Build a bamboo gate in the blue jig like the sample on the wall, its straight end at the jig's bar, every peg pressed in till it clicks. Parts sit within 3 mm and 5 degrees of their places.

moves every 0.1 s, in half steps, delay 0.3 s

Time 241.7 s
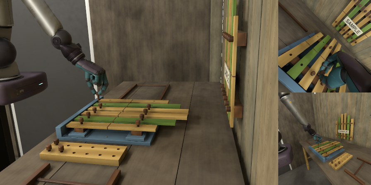C516 R451567496500600499600500492008t515535623i524558625m506558625r489543556l478542551e378440497

R505524525502492498500
R501524512
R500518504
R498510500
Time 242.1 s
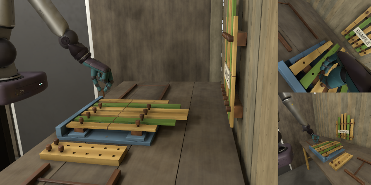C516 R454568510500600499600500507008t515535623i524558625m506558625r489543556l478542551e382441500

hold
hold
hold
R498508500
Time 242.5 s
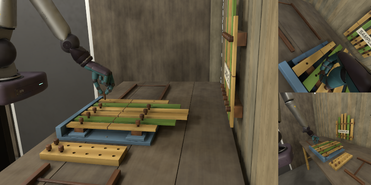C516 R455571512500600500600500509008t515535623i524558625m506558625r489543556l478542551e387442499

R498518498
R498522498
R498520498
R498516500
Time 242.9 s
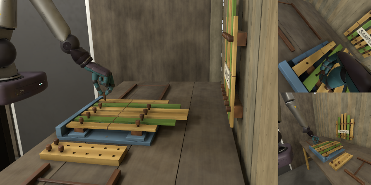C516 R455572512500600500600500509008t515535623i524558625m506558625r489543556l478542551e388442499

R498512500
R498510500
R498510500
R498512500
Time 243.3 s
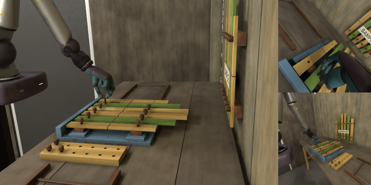C516 R455576512500600500600500509008t515535623i524558625m506558625r489543556l478542551e392444498

R498516500
R498516500
R496516500
R496512500
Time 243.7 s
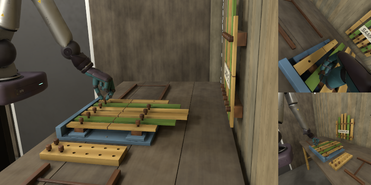C516 R455578512500600500600500509008t515535623i524558625m506558625r489543556l478542551e394445498

hold
hold
hold
Rt500505499i500498500m500497499
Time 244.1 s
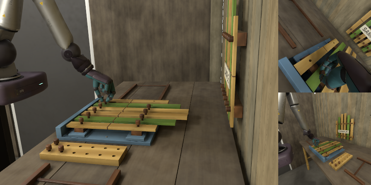C516 R455580512501600500600499509008t515535623i524558625m506557624r489543556l478542551e397446498

Rt501500500i500500501m500499500
Rt500498500i500502500m500502500
Rt500496500i500504499m500505500
Rt500496500i500504499
Rt500497500
Rm500503500r500499502l500499501
Rt500498500i500502500r500498504l500499504
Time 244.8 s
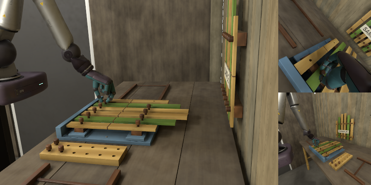C516 R455580512500600500600500509012t515533624i524561625m506559624r490543556l478542551e397447498

R498490498i500502501m500503501r501497505l501497504
R498476498t500498501r500499506l501499505
R497462492500502500500
R492454481500506500500r500500504l500500503
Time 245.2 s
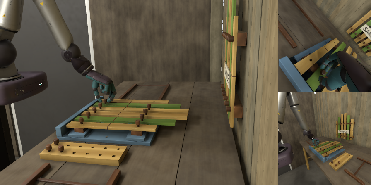C516 R455580512500600500600500509019t515530624i524564625m506564624r490542557l478541552e397447498

R488456462500512500500
R485470442500518500500r500500502l500500502
R479486417500524500500r500500502
R474496394500530500500l501500501
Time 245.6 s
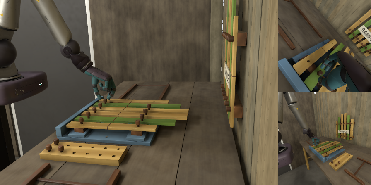C516 R455576511500600500600500508022t515528625i524566626m506565625r490541563l478540557e391444498

R470498378500536500500
R467498369500538500500
R465498365500540500500
R464500363498540500500
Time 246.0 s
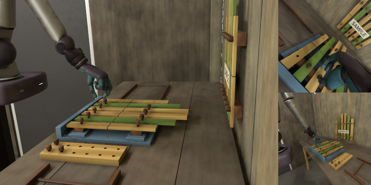C516 R452572499500600500600500495023t515528625i524566626m506565625r490540566l478539559e385442496

R464500361498540500500
R464500361500540500500
R466498361500540502500
R466498361500540502500
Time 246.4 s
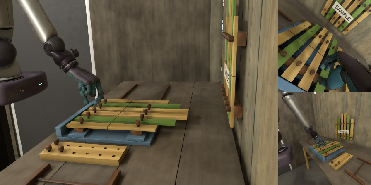C516 R447572477500600500596500473023t515528625i524566626m506565625r490540566l479539559e381441490

R466498363498540500500
R466498363498540500500
R467500371498538500500
R469502384500534500500
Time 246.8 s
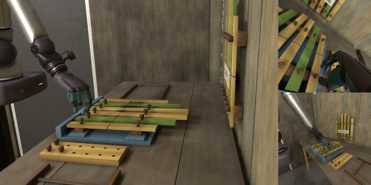C516 R441572454500600501587500452023t515528625i524566626m506565625r490540566l479539559e379442483

R473510404500528500500
R480524427500522500500
R486536450498514500500
R492546469498508500500
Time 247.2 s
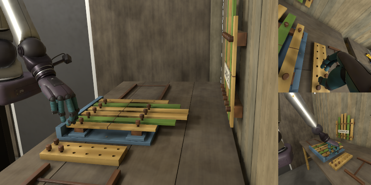C516 R436572432500600500575500433023t515528625i524566626m506565625r490540566l479539559e380444477

R496550485
R497550494
R498542500
R498530502
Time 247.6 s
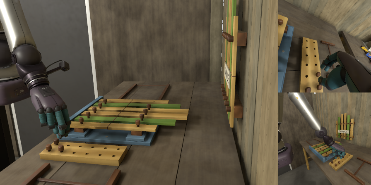C516 R433577421500600500568500426022t515528625i524566626m506565625r490540566l479539559e384448470

R498518502
hold
R498502500500502500500
hold
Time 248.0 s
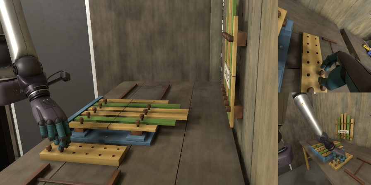C516 R433585421500600500567500426023t515528625i524565626m506565625r490540566l479539559e389452465

hold
hold
Rt500506500i499494500m500495500
hold
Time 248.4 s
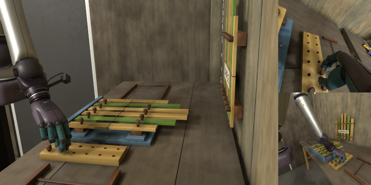C516 R433586420500600500567500426023t515528625i524566626m506565625r490540566l479539559e390453464

R498498502t500506500i500494500m500495500
Rt500506500i500494500m500495500
Rt500505500i500494500m500495500
Rt500502499i500498499m500499499
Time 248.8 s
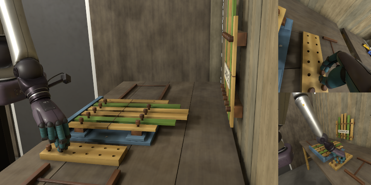C516 R433586420500600500567500425015t515532625i524561626m506562625r490540566l479539559e390453464

Rt501507497i499497498m500498498r500500499
Rt501512495i499496497m499496497r500500497l500500497
Rt502514495i498494498m499494497
R500494502r500500497l501500497
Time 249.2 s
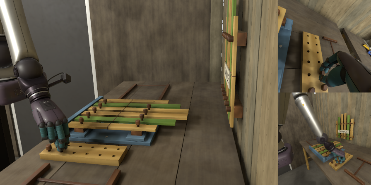C516 R433586420500600500567500425010t515534625i524558626m507559626r490540566l479539559e390453465

R500488502i499493498r500500497l501501498
R498484502t501511497r500500497l501501498
R498482500r500500497l500500498
R498478500r500500497l500500498
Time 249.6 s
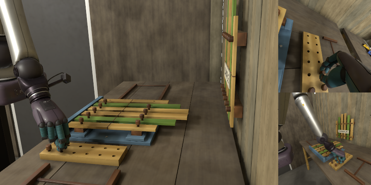C516 R433586421500600500567500425007t515536624i523558626m506559625r490540563l479539556e390453465

R498474500
R498466502r500501497l500501498
R498456500
R500444502
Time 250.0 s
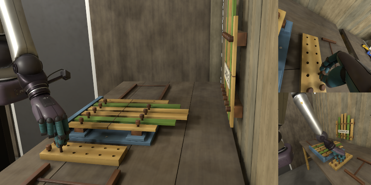C516 R433583421500600500567500425007t515536624i524557625m506559625r490540559l479540554e389451466

R502436504500498500500i498494498r499501499l500501499
R512438518500494500500
R525448531500490500500
R539466547500486500500r500501499
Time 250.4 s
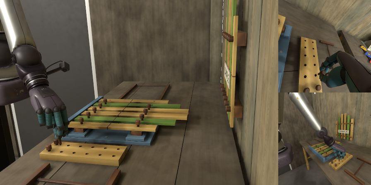C516 R434575421500600500567500425007t515536624i524557625m506559625r490541557l479541552e384448471

R550482558500484500500
R562494572500480500500
R573498583500476500500
R582500594500472500500
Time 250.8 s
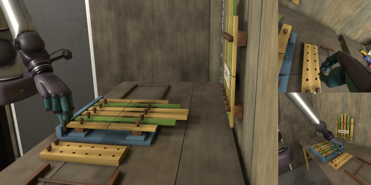C516 R438567426500600500571500430007t515536624i524557625m506559625r490542556l478542551e380444478

R587500601500470500500
R588498605500470500500
R588498605500468500500
R588498605500468498500
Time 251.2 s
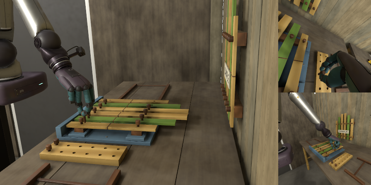C516 R451567440500600500580500440007t515536624i524557625m506559625r490542556l478542551e384443484

R588500605500468498500
R588498605502470498500
R588500605502470500500
R590498605500470500500
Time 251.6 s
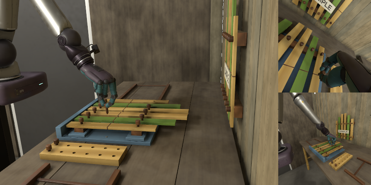C516 R466567457500600500590500456007t515536624i524557625m506559625r490542556l478542551e391445490

R588498605500468500500
R589498603500470498500
R583498598500470498500
R576498589500474498500
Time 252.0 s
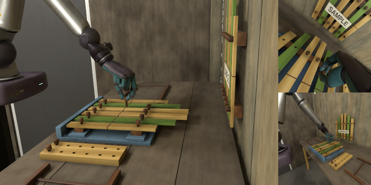C516 R479567473500600500595500470007t515536624i524557625m506559625r490542556l478542551e398447494

R565498578500476498500
R553500563502482498500
R541504549502486500500
R527514531500490500500
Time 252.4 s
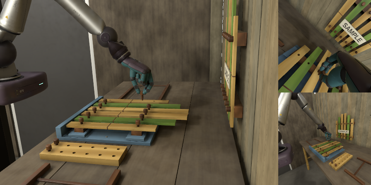C516 R496567491500600500599500489007t515536624i524557625m506559625r490542556l478542551e406451497

R516524520
R505524509
R502518502t500511497
hold
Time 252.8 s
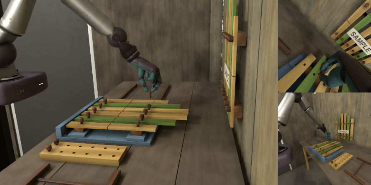C516 R503568500500600500600500497007t515536624i524557625m506559625r490542556l478542551e411455498

R498504498
hold
hold
hold
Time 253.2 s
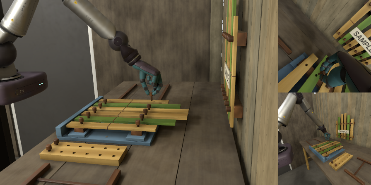C516 R503572500500600500600500498007t514536624i524557625m506559625r490542556l478542551e413457499

R496508498
R496518498
R496524496
R498522498
R498520498
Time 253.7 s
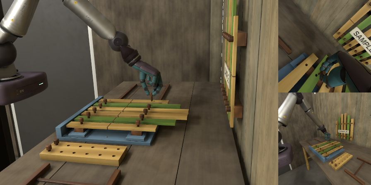C516 R503572500500600500600500498007t514536624i524557625m506559625r490542556l478542551e414457499

R498518498t502512496
R498518498
R498518498
R498518500
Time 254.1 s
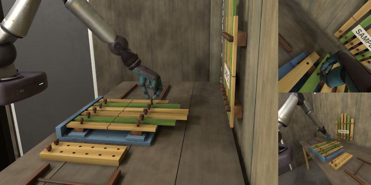C516 R503576500500600500600500498007t514536624i524557625m506559625r490542556l478542551e416459498

R496518500500500502500
hold
hold
R496506500
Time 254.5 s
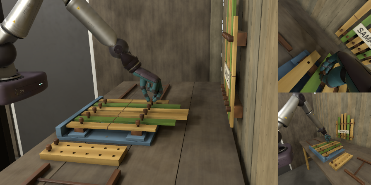C516 R503578500500600500600500498007t514536624i524557625m506559625r490542556l478542551e418460498

hold
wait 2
Rt501506498i499497499m500497499
Rt499500500i500501500m500499500
Rt500498500i500502500m500502500
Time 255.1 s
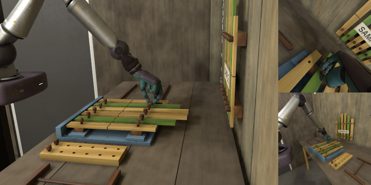C516 R503580500500600499600500498006t514536624i524557625m506559624r490542556l478542551e418461499

Rt500496500i500504500m500504500
Rt500492500i500508500m500508500r500499502l500499501
Ri500509500m500508500r500497503l500498504
Rt501496500i500506500m501504501r500499506l500499503
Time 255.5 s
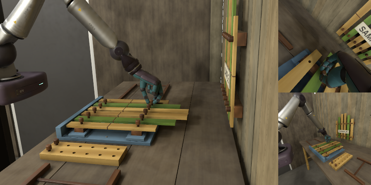C516 R503581500499600499600501498010t514534624i524559625m506561625r490542556l478542551e419461499

Ri500501500m501499501r500499504l501499505
R498490498r500500503l501499504
R498476498m500498500r500500502l501499504
R493462495r500500502l500500502
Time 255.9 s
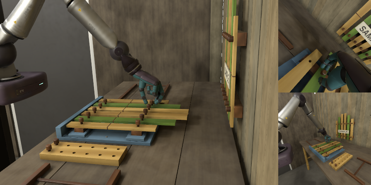C516 R503581500499600499600501498025t515528624i524567625m506568625r490540561l478540554e419461499

R485450488500504500500r500500502l500500502
R471456474500508500500r500500502
R456468461500512500500r500500502
R438484446500518500500
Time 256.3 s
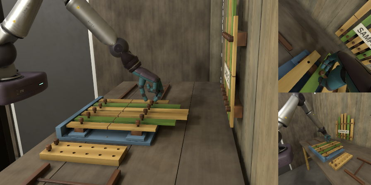C516 R503577500499600499600501497023t515528624i524566625m506566626r490540564l479539559e417460498

R421494432500522500500
R407498421500526500500
R399498414500528500500
R396498409500530500500
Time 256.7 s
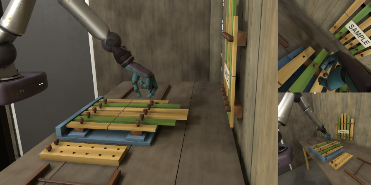C516 R495572493499600499599501490023t515528624i524566625m506566626r490540566l478539560e410454498

R394500409500532500500
R394500409500532500500
R394500409500530500500
R394498407500530500500
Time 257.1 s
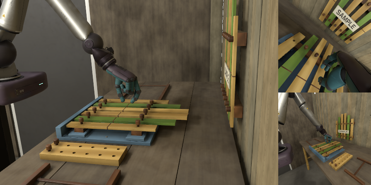C516 R481572481500600500597500476023t515528624i524566625m506566626r490540566l478539560e402449497

R394500409500530500500
R394500409500530500500
R394500409500530500500
R394498409500530500500
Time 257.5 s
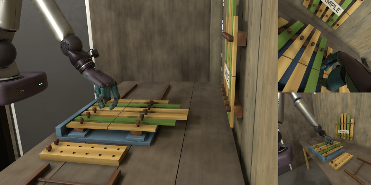C516 R461572463500600500590500457023t515528624i524566625m506566626r490540566l479539560e394446493

R394500411500532500500
R401500418500530500500
R412504425500526500500
R429514439500520500500
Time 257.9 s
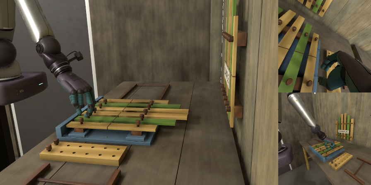C516 R444572448500600500581500441023t515528624i524566625m506566626r490540566l479539560e387443488

R445526453500514500500
R463538470500510502500
R478546483
R489550493
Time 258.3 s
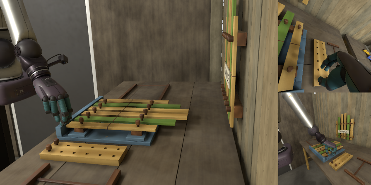C516 R430573436501600500572500430023t515528624i524566625m506566626r490540566l479539560e381443482

R494548497498502500500
R496540500
R498528500
R498516500
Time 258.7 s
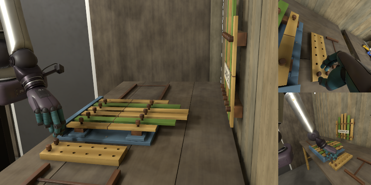C516 R426580433500600500569500428023t515528624i524566625m506566626r490540566l479539560e385446475

hold
hold
hold
Rt500505500i500495500m500494500
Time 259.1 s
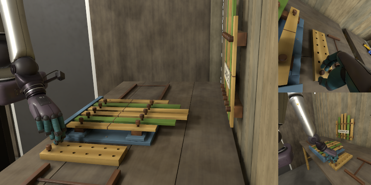C516 R426586433500600500569500428023t515528624i524566625m506566626r490540566l479539560e391450472

hold
Rt500505500i500495500m500494500
Rt500504500i500495500m500494500
Rt500504500i500495500m500494500
Rt499500500i500495500m500494500
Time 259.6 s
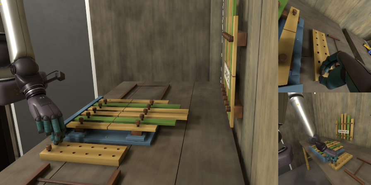C516 R426586433500600500569500428014t515532624i524562625m506561626r490540566l479539560e391450471

Rt500504498i499499499m500498498
Rt501510497i499497498m500497497r500500498l500500498
Rt502516495i499496498m500496497r500500497l501500497
Rt501514496
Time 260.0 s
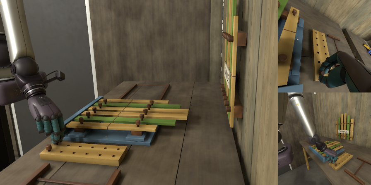C516 R426586433500600500569500428010t515532625i524558626m506556627r490540566l479539560e391450471

Rt501512496i499494498m499494497r500500497l501501497
R500494500i498493498r500500497
R500490500t500510497l501500498
R498484500r500500497l500500498
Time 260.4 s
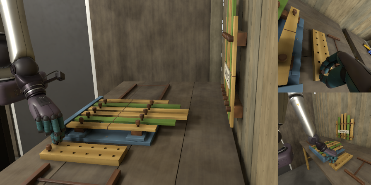C516 R426586433500600500569500428008t516536624i524559626m507557626r490540563l479539557e391450471

R498482500
R498478502i499492497m500495498r500501497l500500498
R498474502
R498464502l500501498
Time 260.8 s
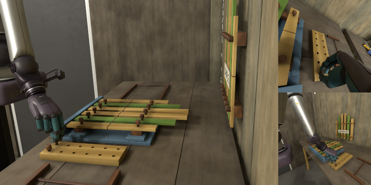C516 R426584433500600500569500428007t516536624i524559626m506556625r490540560l479540554e390449472

R498454500
R500442502t501511496r500501499
R501434508500498500500
R507438525500492500500r499501499l500501499
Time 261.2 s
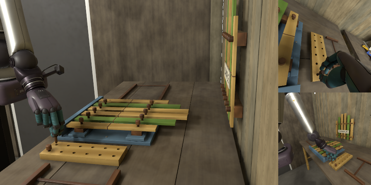C516 R426580433500600500569500428007t515535624i524558625m506556625r490541557l479540552e386447475

R511452544500486500500
R519472563502480500500
R525486577502474500500r500501499
R533494596500468500500
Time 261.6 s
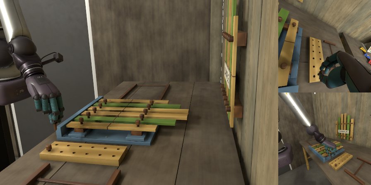C516 R427571434500600500570500428007t515535624i524558625m506556625r490542557l478541551e377442483

R539498613500464500500
R542500626500460500500
R543500632500458500500
R545500634502458500500
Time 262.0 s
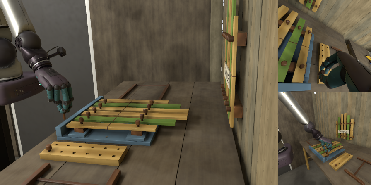C516 R431567446500600500579500439007t515535624i524558625m506556625r490542556l478542551e372440489

R545500634502458500500
R545500636502458500500
R545500636500456498500
R545500636500456498500
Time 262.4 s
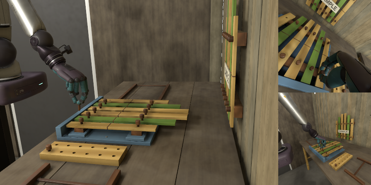C516 R439567470500600500592500462007t515535624i524558625m506556625r490543556l478542551e372439495

R545500634502458498500
R545500634502458500500
R543500630502458500500
R538498619502462500500
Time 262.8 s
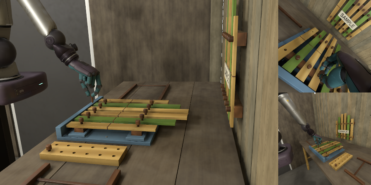C516 R447567493500600499599500486007t515535624i524558625m506556625r490543556l478542551e375439499

R534498605502468498500
R526500586500474498500
R520504567500478500500
R513514544i498492497m500496499
